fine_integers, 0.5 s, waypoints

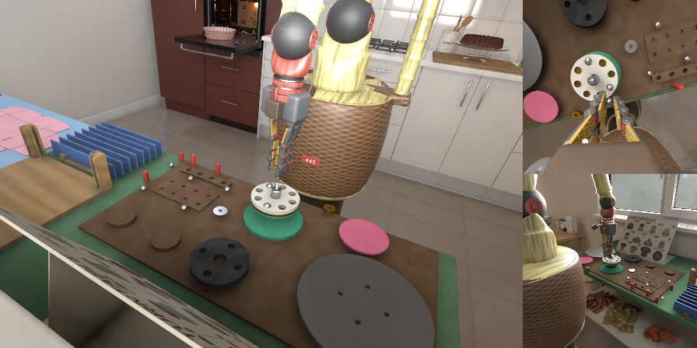R 419 -26 131, 1 -1 -100, -27 -96 1, 15. Camera 998 178 483, -78 -33 -53, -43 90 7
41941,-2640,13084,31059,-4267,121,1472

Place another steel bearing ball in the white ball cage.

42781,-228,11157,30968,-5725,72,1181
